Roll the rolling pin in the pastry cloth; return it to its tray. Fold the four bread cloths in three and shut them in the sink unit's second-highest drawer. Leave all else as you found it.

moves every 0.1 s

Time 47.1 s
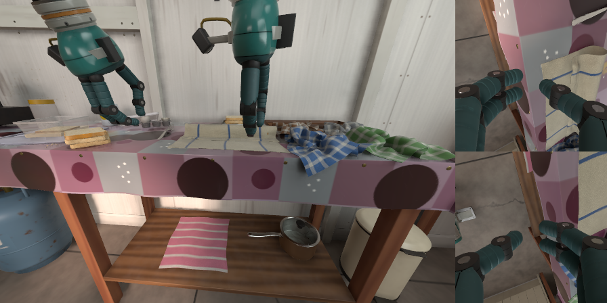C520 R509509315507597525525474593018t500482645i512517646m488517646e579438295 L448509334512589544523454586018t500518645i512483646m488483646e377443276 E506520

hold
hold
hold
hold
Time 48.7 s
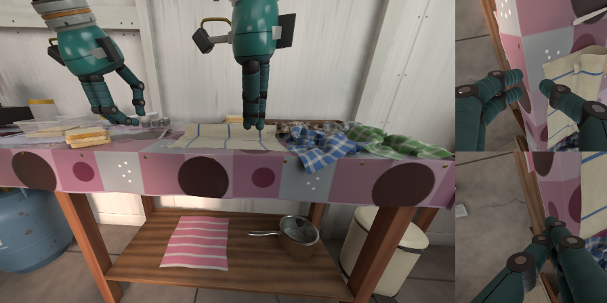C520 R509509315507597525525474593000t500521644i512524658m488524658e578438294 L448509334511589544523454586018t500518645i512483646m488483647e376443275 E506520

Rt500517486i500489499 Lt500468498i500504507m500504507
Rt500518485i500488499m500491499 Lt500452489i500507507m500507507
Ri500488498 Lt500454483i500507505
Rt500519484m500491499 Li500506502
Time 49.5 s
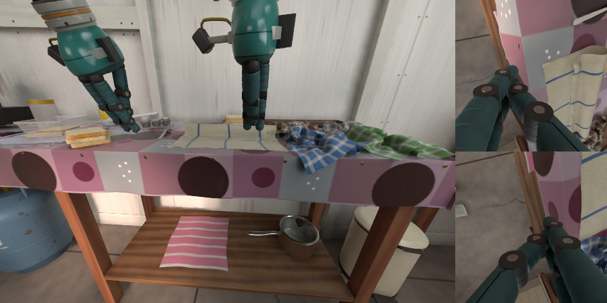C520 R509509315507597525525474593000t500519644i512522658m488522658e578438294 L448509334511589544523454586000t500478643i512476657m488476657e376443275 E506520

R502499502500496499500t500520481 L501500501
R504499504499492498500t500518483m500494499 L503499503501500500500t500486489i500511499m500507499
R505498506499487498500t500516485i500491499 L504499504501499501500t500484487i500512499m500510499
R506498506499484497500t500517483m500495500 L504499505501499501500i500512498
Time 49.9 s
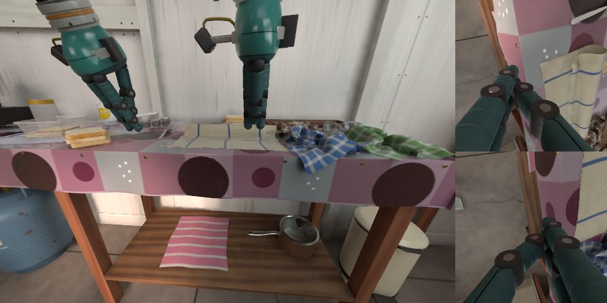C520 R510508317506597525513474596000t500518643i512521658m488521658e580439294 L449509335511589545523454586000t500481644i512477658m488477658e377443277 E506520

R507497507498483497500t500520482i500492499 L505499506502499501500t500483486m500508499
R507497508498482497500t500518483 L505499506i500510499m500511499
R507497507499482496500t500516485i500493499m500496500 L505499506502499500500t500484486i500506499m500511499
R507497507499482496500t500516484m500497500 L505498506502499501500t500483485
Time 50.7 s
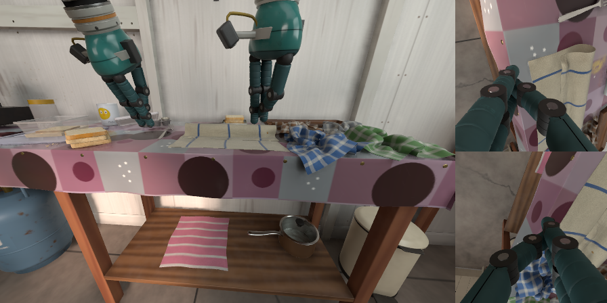C520 R517506323503597523460480589000t500517642i512520657m488521658e587440292 L453507341508587550521450584000t500481643i512478658m488478658e382443282 E506520

R506497507499482497500t500516483 L505499505502499501500t500482483i500510499
R507497507498483497500 L505499505t500480481i500509499m500508499
R508497508498483496500t500518482 L505499506501500501500t500483483i500508499
R507498508499482496500t500519483 L505499506502500501500
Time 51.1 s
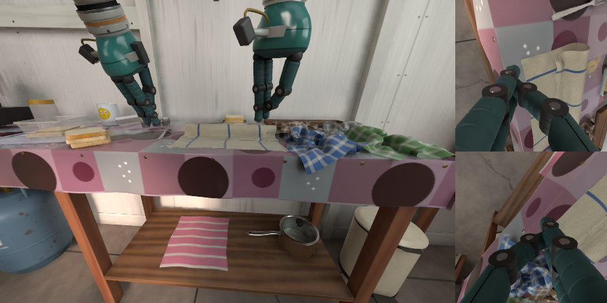C520 R520505327503598521436485576000t500516641i512519657m488521658e589440291 L455507343506586551521449583000t500482642i512479658m488479658e384443285 E506520

R505498508499482497500 L505499506502499501500t500484484
R503498509500483496500t500520482 L505499507502499500500t500483483i500507499m500507499
R501498511501483496500t500518483 L505499507502499499500t500483484
R499499511501482495500 L504499507502499499500t500483483i500506499
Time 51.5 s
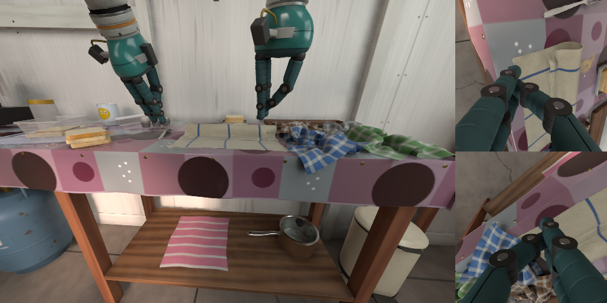C520 R521504331502598522418489556000t500517641i512519657m488521658e590441291 L457506346505584554520446582000t500483642i512480657m488480657e387443288 E506520

R499499511501482495500t500520480e494498502 L505499508502499499500
R499500512501483495500t500518483 L506500509502499499500t500483483i500505499
R499499512501483495500t500520481 L506500508503500500500i500503500
R499500512501483495500t500518484 L505500508503500500500t500483484
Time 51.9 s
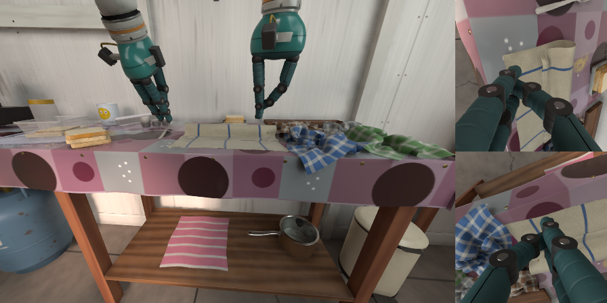C520 R521504336504597524405496532000t500517641i512519657m488521658e587441292 L460506350505582557519443580000t500483641i512480657m488481657e389444290 E506520

R499499512501483496500 L505499508502499499500i500501500
R499499512501483496500 L505499508502499499500t500480481i500503500
R499499512502482495500 L505500508503499499500t500482483i500504500e506498504
R499500512502482495500 L505500508t500482483
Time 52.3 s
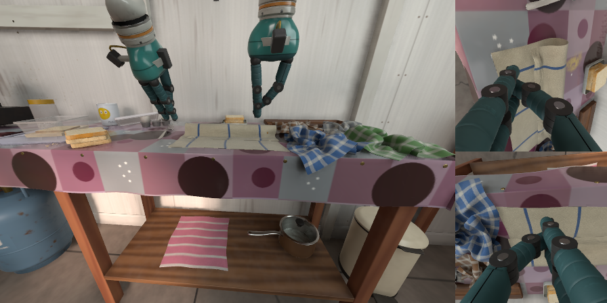C520 R520503341504596526400501510000t500517641i512519657m488521658e586442293 L462506353505580560518441578000t500483641i512478658m488481657e391444292 E506520

R499500512501483495500 L505499508502499499500t500482483
R499499511501483496500t500520481e496498501 L505499508503499499500t500481482i500504500
R499499511501483496500t500518483 L505500508503500499500t500484485i500503500
R499499512502483495500 L506499509502500499500
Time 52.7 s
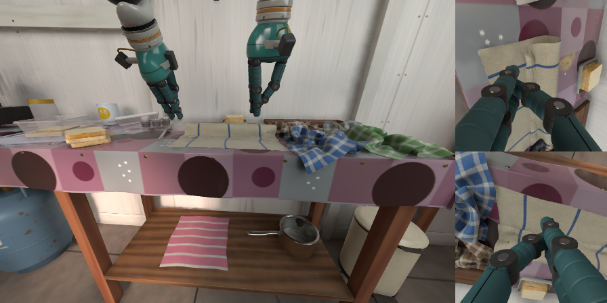C520 R520503346503596529402508483000t500517641i512519657m488521658e584442294 L464505357506578563516437576000t500483641i512478658m488481657e393444294 E506520

R499500513503483494500 L506499509503499499500t500484485i500504500
R499501513504484493500t500518484 L506500509503499499500
R499501512505485492500 L506500510503499499500
R499501512505485491500 L506500510503499499500
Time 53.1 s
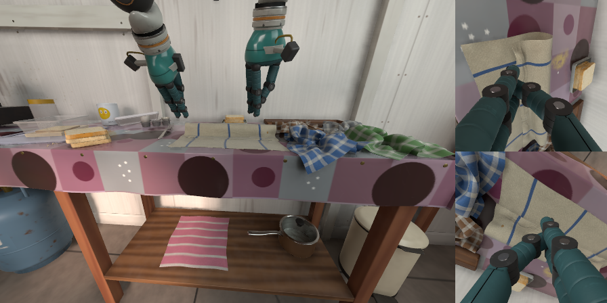C520 R519503352505593536412521458000t500517641i512519657m488521658e582443295 L467505362506575566514434574000t500483641i512478658m488481657e396445296 E506520

R499501513506485491500 L506501509503500499500
R499501513506485492500 L506501510504500499500
R499501512506485492500t500518483 L506500510504499499500
R499501513505485492500 L506500510503499499500t500481483
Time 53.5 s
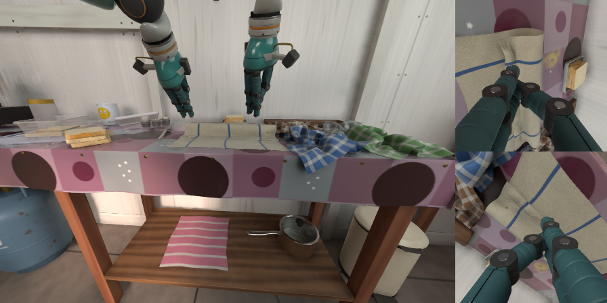C520 R519503358508589545427536442000t500518641i512519657m488521658e580443296 L470505366507571570512430570000t500483641i512478658m488481657e398447298 E506520

R499501513505485492500t500518483e497497500 L506500510503499499500
R500502513506486491500t500517484 L506501510503499499500
R499501512506485491500t500516485 L506500510504500499500
R500502512505485492500 L506501510504500499500
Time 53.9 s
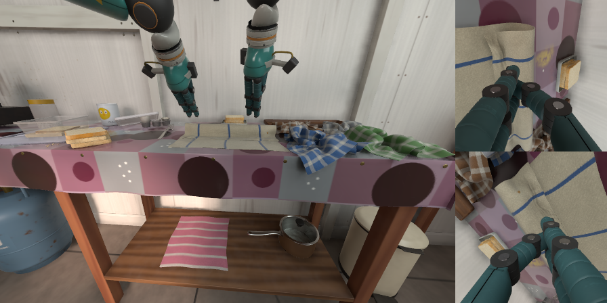C520 R519504364508584554447550431000t500517641i512519657m488522658e578443296 L472505371507568573510426567000t500483641i512478658m488481657e401449301 E506520

R500501513506486492500 L506500510504499499500
R500502516507487492500 L507501513504499499500t500483485e509501506
R499504519510489491500 L508503518505500499500t500482484
R500505523512491491500 L509504522507500498500t500484485
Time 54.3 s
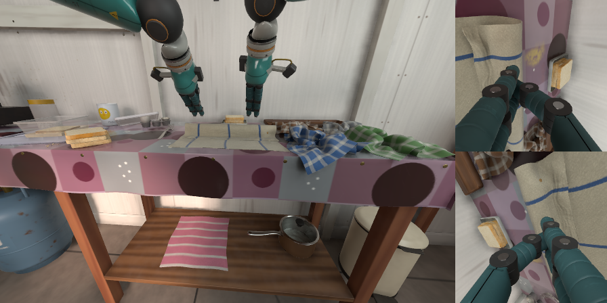C520 R519504371507576565468563429000t500517641i512519657m488521658e577444297 L475506377507562578509422562000t500482641i512478658m488481657e405450303 E506520

R501506526514493491500t500518483 L509505524508499498500t500483484
R501505528515494492500t500517485 L509504525508499498500
R500506528515494492500t500520481 L509505526508500498500t500482483
R501506527514494492500t500518484 L509505526509500498500t500482484e514513507
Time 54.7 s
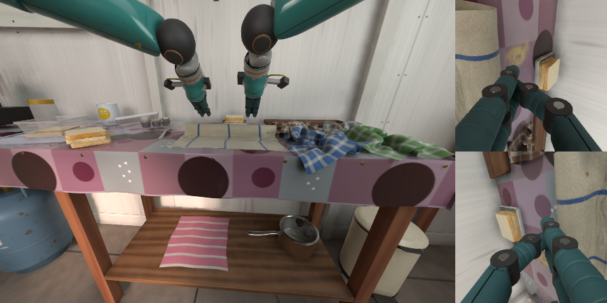C520 R519506384509559580484580443000t500518641i512519657m488522658e574449299 L479508388508553585506415552000t500482641i512478658m488481657e410457307 E506520

R501507525513495492500 L508507524508500499500
R501508522511496494500 L507507520506500499500
R501511516507497496500 L505510515504500499500t500482483
R501510510 L503510510t500483484
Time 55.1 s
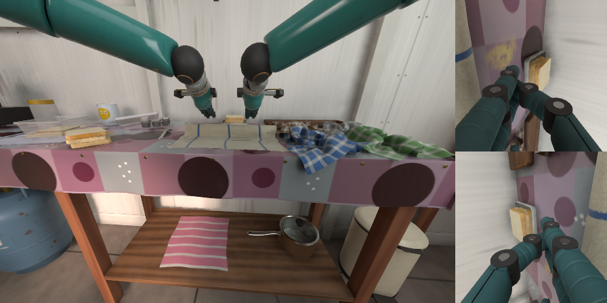C520 R519510394509545589495589455000t500518641i512519657m488522658e570456300 L482511397509544589504410544000t500482641i512478658m488481657e416463309 E506520

R501508505501499500500t500517485 L501509505t500482484
R500506502t500516485 L500505502t500482483
R500503501 L500503501t500482484
hold
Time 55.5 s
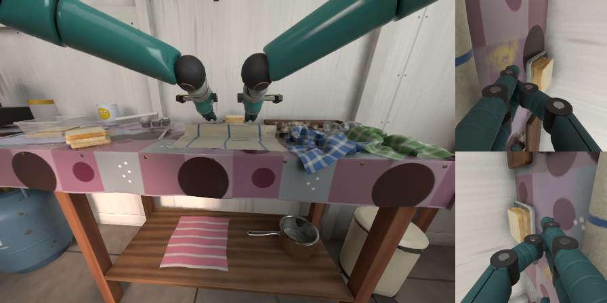C520 R520513395508544589496590456000t500518641i512519657m488522658e569458301 L482514399509544589504410544000t500482641i512478658m488481657e417465309 E506520

L500500500t500482483
Lt500482484
hold
R500501500t500517485 L500501500t500482483
R500502499t500516485 L500502499t500482484
R500502499 L500502499
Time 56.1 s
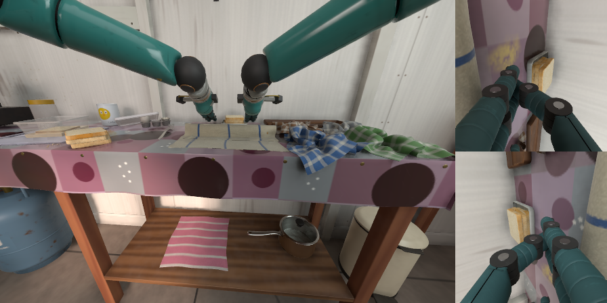C520 R519513395508544589496590456000t500518641i512519657m488522658e569459301 L482514399509544589504410544000t500482641i512478658m488481657e417465309 E506520

R500502499t500517485 L499502499t500482483
Rt500516485 L499502500t500482484
R500502500 L500502500
R500502500t500517485 L501502499t500482483
